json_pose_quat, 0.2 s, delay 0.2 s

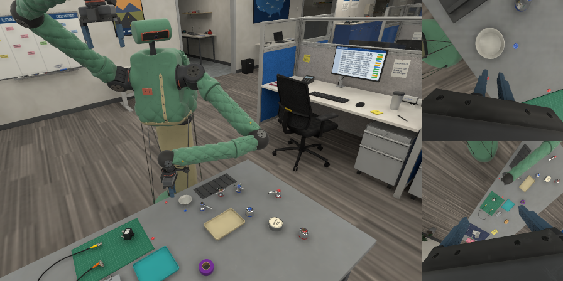R 642 34 805, 0 0 -100, 0 100 0, 110. L 608 171 77, 0 0 -100, 100 0 0, 22. Camera 1520 507 902, -87 -11 -49, -10 99 -6
{"right": {"position": [0.642, 0.034, 0.805], "rotation": [0.001, 0.000, -1.000, 0.001], "gripper": 0.110}, "left": {"position": [0.608, 0.171, 0.077], "rotation": [0.000, -0.706, -0.709, -0.001], "gripper": 0.022}}

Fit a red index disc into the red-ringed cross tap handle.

{"right": {"position": [0.642, 0.033, 0.804], "rotation": [0.002, 0.000, -1.000, 0.002]}, "left": {"position": [0.600, 0.117, 0.042]}}
